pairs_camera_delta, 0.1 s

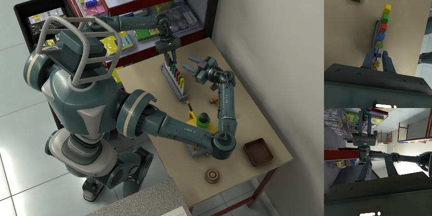R 112 -196 1647, -73 -41 55, -60 77 -22, 36. L 46 -220 1847, 19 82 53, -91 36 -23, 25. Base. Camera 1596, 1 -52 -86

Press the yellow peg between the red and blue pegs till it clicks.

R: position x=+0 y=+0 z=+0 | L: position x=+0 y=+0 z=+1 rotation rx=-0.1 ry=-0.1 rz=+0.0 grip=+5 | base forward=+0 left=+0 turn_left=+0.0
